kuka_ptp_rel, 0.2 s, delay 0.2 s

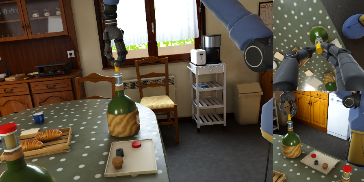R joints -4 135 -1 101 -74 42 -13, 576 -676 376, -1 0 -100, -52 86 0, 12, tips 0 -18 176, 15 15 178, -15 18 178. Torso joints 538. Camera 872 446 518, -32 -91 -25, -93 35 -10

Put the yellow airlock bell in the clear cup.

PTP_REL {A1 -0.11, A2 -0.76, A3 -0.07, A4 0.69, A5 0.48, A6 -0.95, A7 0.72}
GRIP(0.0)
